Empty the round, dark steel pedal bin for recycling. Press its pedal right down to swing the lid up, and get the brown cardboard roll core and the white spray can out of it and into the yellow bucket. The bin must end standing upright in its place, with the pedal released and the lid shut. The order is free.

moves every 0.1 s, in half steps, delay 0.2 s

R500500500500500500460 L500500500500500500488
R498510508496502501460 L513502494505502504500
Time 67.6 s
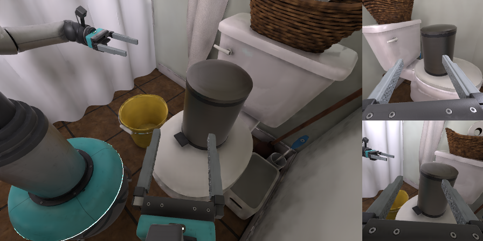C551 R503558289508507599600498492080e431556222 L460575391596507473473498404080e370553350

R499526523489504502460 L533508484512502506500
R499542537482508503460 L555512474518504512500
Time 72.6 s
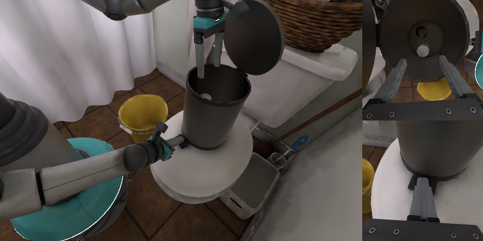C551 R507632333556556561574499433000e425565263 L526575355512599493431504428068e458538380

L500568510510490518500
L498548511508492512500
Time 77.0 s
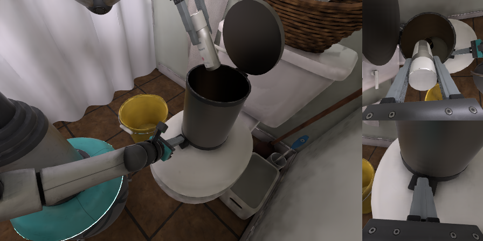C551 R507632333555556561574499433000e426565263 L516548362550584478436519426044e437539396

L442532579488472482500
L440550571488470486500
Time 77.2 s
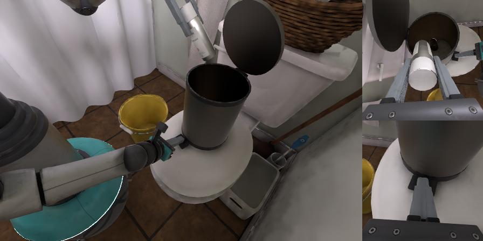C551 R507632333555556561574499433000e426565262 L510547369560577477442521421044e423542398

L438564562489470491500
L439576552491468497500
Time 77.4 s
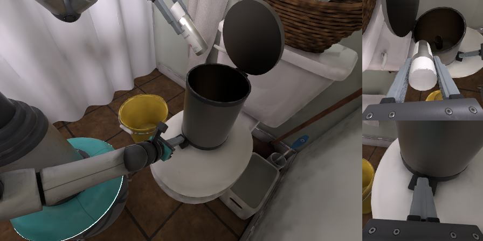C551 R507632333555556561574499433000e426565263 L502551379569570480455520413044e403550391

L441584541490470500500
L442588533489472502500
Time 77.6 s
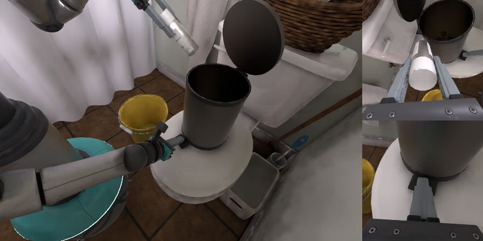C551 R507632333555556561574499433000e426565263 L497556384572568484463518409044e398552386

L442590528491472504500
L443592523490472507500
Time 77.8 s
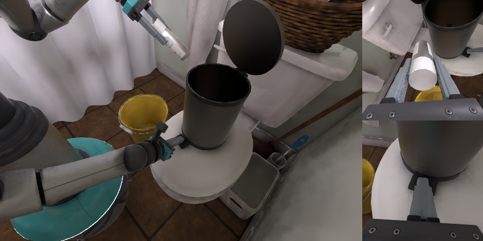C551 R507632333555556561574499433000e426565263 L491565389574567490473515405044e389555377

L445594519490472507500
L446594518490474507500
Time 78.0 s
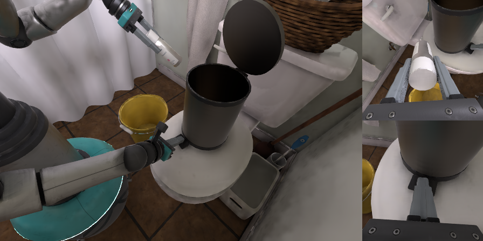C551 R507632333555556561574499433000e426565263 L485575392574568495483511402044e382556368

L445596516490474507500
L445596516491474508500e481498452
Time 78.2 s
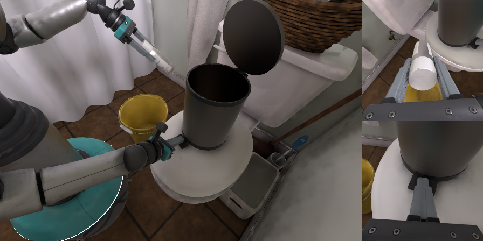C551 R507632333555556561574499433000e426565263 L479585394572569500493507400044e378557360

L444594514493474507500
L443594515491474508500
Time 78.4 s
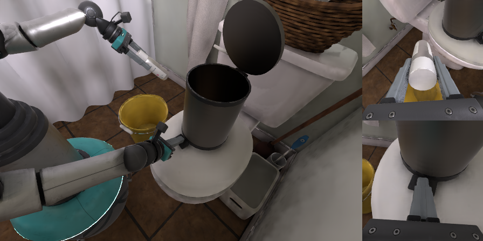C551 R507632333555556561574499433000e426565263 L473596396570571504503503400044e376557354

L445594516490474507500
L448590516492474506500
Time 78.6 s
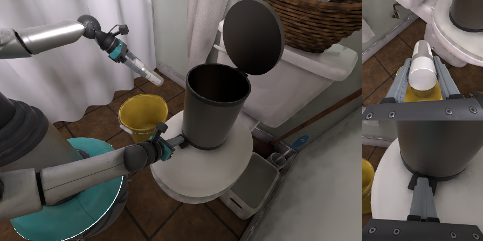C551 R507632333555556561574499433000e426565263 L467606398567573509512501401044e374557349

L449586514492476506500
L456570511493480507500
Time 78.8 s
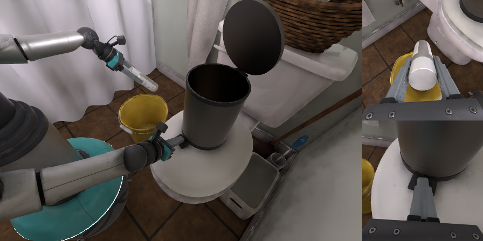C551 R507632333555556561574499433000e425565263 L461617399564576512522497402044e375557346

L470550509496486505500
L483524504498492501500
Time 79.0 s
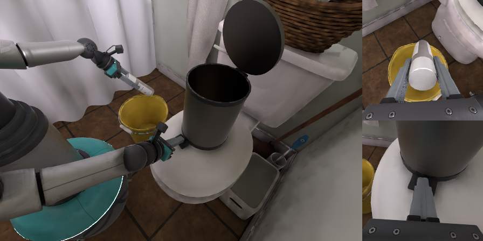C551 R507632333555556561574499433000e425565263 L455626401561577516531495405044e376558344

hold
L500500500
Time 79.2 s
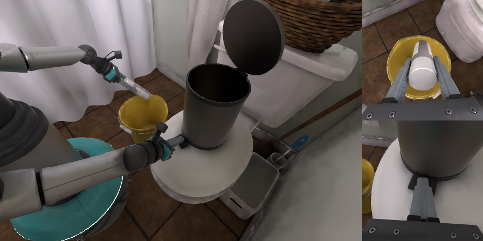C551 R507632333555556561574499433000e425565263 L451633402559579518537494407044e377558343

hold
hold
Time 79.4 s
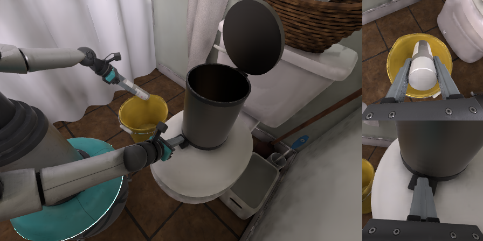C551 R507632333555556561574499433000e425565263 L451633402559579518537494408044e377558343

hold
L500498500
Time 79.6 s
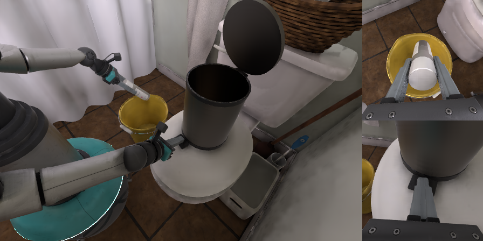C551 R507632333555556561574499433000e425565263 L451633402559579518537493407044e377558343

L497514499501500504500
L492544498500498510500
L488576496501496516500
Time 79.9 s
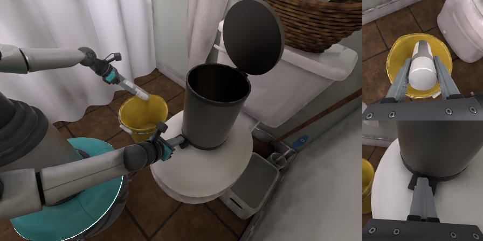C551 R507632333555556561574499433000e425565263 L451634402557580518537494407044e378559343

L482598495501494523500e546520510
L481608494501494526500
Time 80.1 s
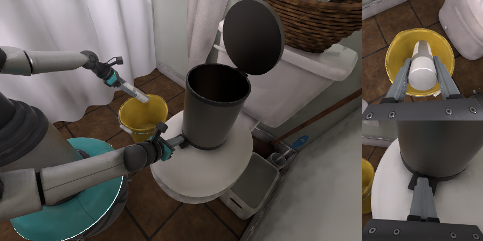C551 R507632333555556561574499433000e425565263 L450640402554582519539495408044e379559343

L479612495501494526500
L479606495503494525500
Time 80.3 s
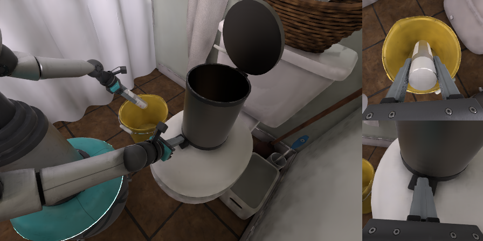C551 R507632333555556561574499433000e425565263 L448654401544588521541501409044e387563345

L481596494501496523500
L484584494502496520500
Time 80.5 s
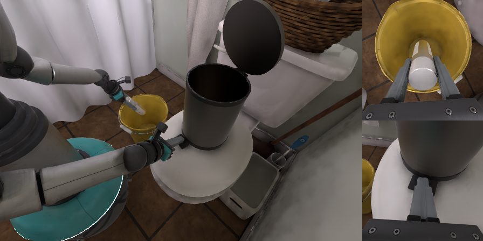C551 R507632333555556561574499433000e425565263 L446664401537590522543504410044e391564346

L488568496500496517500
L489552495499496513500
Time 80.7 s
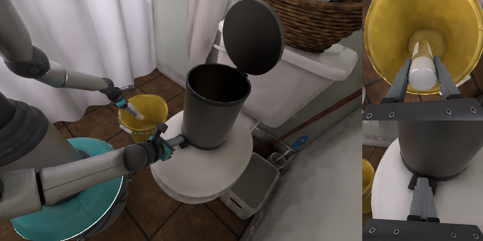C551 R507632333555556561574499433000e425565263 L444674400529593523543508410044e400566350

L492530498500498507500
hold
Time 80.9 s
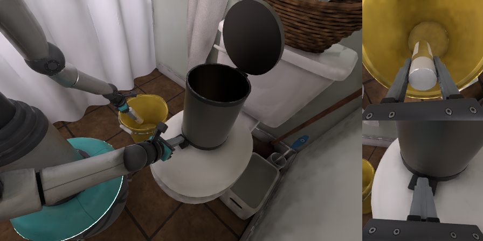C551 R507632333555556561574499433000e425565263 L443680400524594524544511411044e408566355

hold
hold
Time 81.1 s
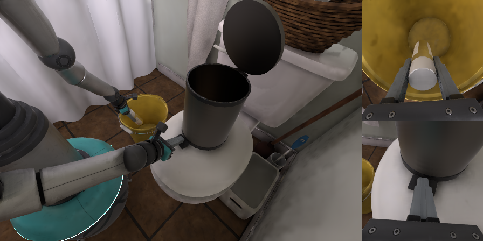C551 R507632333555556561574499433000e426565263 L443683400522595524544512411044e414565360

L501498497498500501525
L503492498500500500500
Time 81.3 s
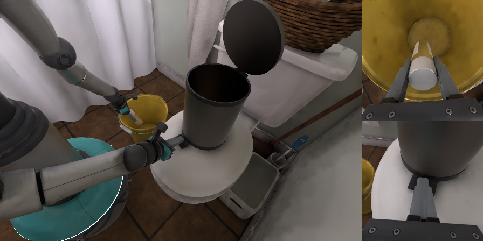C551 R507632333555556561574499433000e426565263 L443683400522595524544512411044e414565360

L512476496501504494500
L522458497502508489500
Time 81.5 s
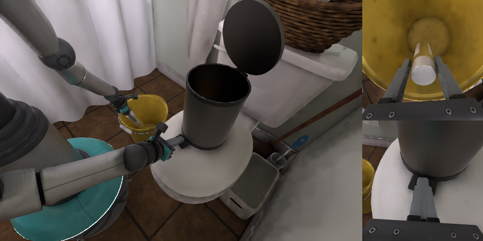C551 R507632333555556561574499433000e426565263 L443682400522595523544512411053e414565360

L534434496501512484500
L544414494502514479500e427494453
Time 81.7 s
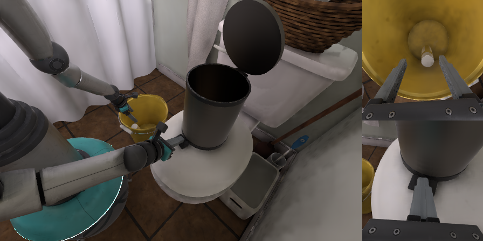C551 R507632333555556561574499433000e426565263 L444679400525594523543511410069e411566356

L550402492503516476500e427490465
L554398490503516476500e437488475
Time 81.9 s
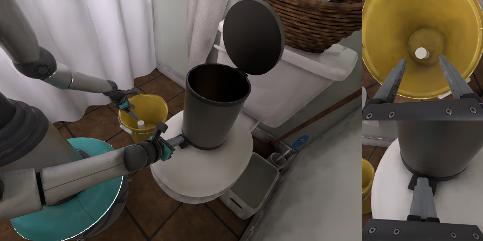C551 R507632333555556561574499433000e426565263 L448671399531592523539509409069e404566350

L556396493502518474500e447486486
L555396491502518474500e455486495
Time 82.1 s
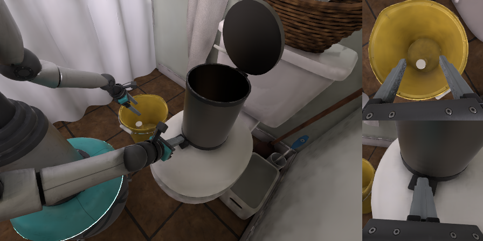C551 R507632333555556561574499433000e426565263 L455657398542588522534507406069e393565344

L555396491502518474500e460486501
L555396491502516474500e463486506
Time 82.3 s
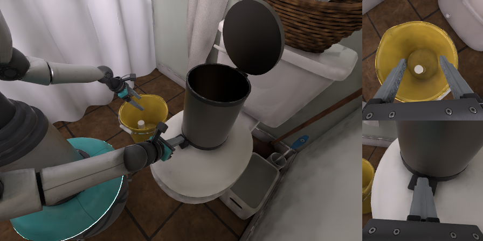C551 R507632333555556561574499433000e426565263 L459649398549585520529505405069e391564344

L555396491503516473500
L555396491503518473500
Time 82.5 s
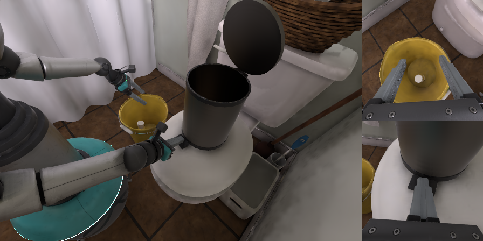C551 R507632333555556561574499433000e426565263 L466635396560578517523503403069e384562343

L552396491503518476500
L554396490501518477500
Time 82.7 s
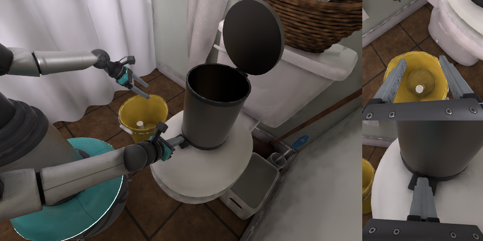C551 R507632333555556561574499433000e426565263 L470627395566574515518503402069e383561344

L555398484502518479500
L555400481504520481500e498496533
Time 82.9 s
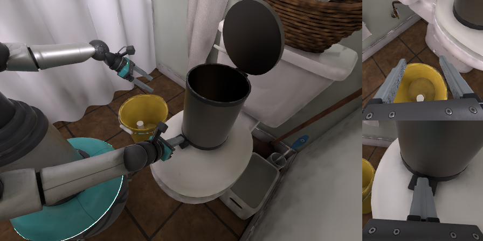C551 R507632333555556561574499433000e426565263 L475615394573568511512503401069e381560346

L555402474501522484500e504500538
L556406469501522487500e516504540
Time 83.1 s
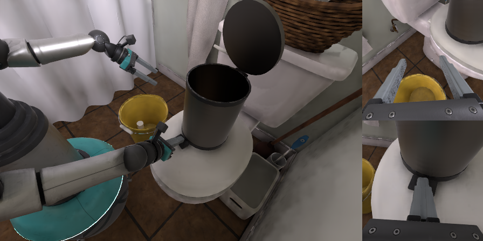C551 R507632333555556561574499433000e426565263 L481604392578562506506503400069e380560348

L559410462503522491500
L561412458504524495500
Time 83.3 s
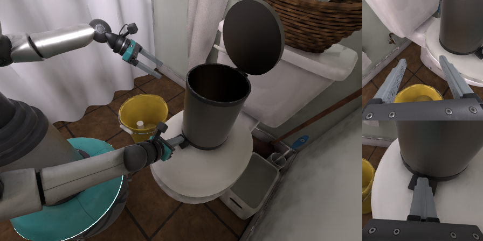C551 R507632333556556561574499433000e426565263 L487594389581558500498504400069e380560352

L561420451503526501500
L560428442502528506500
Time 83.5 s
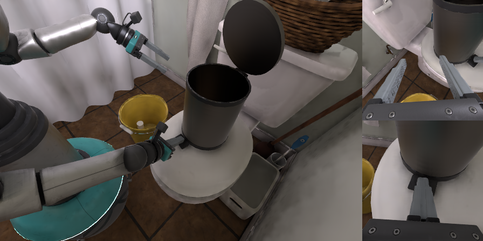C551 R507632333556556561574499433000e425566263 L493584385583555494489506401069e383560356

L559436435504528512500
L560444429506530515500
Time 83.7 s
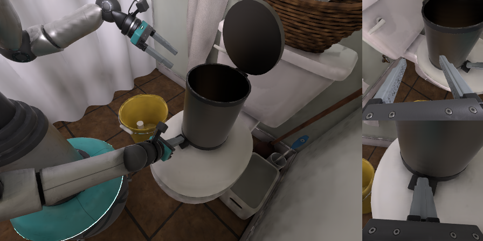C551 R507632333556556561574499433000e425566263 L500576379581556487480506402069e389562361

L563452425506530520500
L564462424506528523500
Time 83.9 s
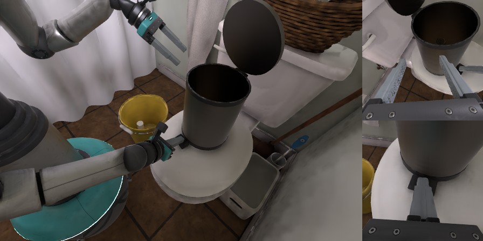C551 R507632333556556561574499433000e425566263 L508567370575562478466507406069e404562371

L566486430506522523500
L566516437506514523500
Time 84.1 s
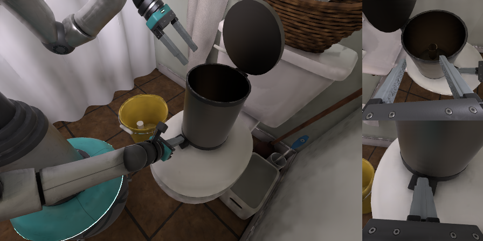C551 R507632333556556561574499433000e425566263 L513564364569567473458507409069e411561374

L562548450506504523500
L559574462505496521500e563500447
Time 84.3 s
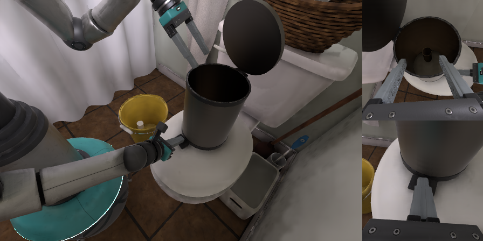C551 R507632333556556561574499433000e425566263 L522564355559575470451504413069e430558376

L554590473505492518500e547510424
L549598476507490517500e538506428
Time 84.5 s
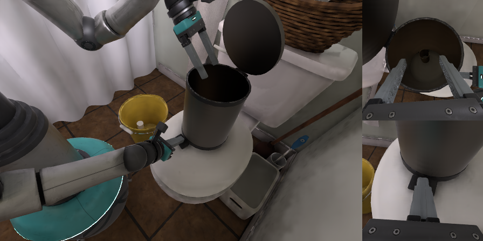C551 R507632333556556561574499433000e425566263 L527569352554579472451503413069e435557374

L546598478506488515500
L545596481506486515500
